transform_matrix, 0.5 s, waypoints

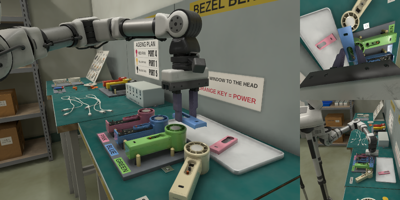R 609 -245 112, -1 -4 -100, -92 40 0, 33. Base. Camera 182 -522 290, 70 66 -26, 68 -73 -4
matrix: -0.400 -0.916 -0.014 0.609 -0.916 0.401 -0.037 -0.245 0.039 -0.002 -0.999 0.112; gripper: 0.033
base: 0.000 0.000 0.000

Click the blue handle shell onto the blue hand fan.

matrix: -0.937 -0.345 -0.057 0.582 -0.344 0.939 -0.018 -0.174 0.060 0.002 -0.998 0.111; gripper: 0.022
